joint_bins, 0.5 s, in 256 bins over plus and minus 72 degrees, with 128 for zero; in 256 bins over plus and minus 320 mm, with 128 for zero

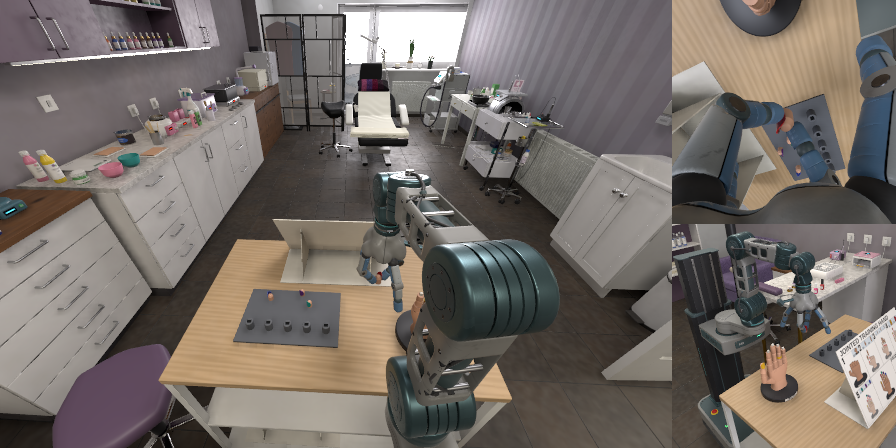R joints -15 2 -8 113 -2 75 -101, 497 111 241, 0 1 -100, -44 90 1, 11, tips 0 -13 156, 97 0 156, 0 17 157, -97 0 156. Torso joints 525. Base. Camera 27 173 752, 80 9 -59, 11 -99 0

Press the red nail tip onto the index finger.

166 118 122 122 128 140 49 1 128 128 128 128 128 128 128 127 127 128 128 128 128 128 128 128
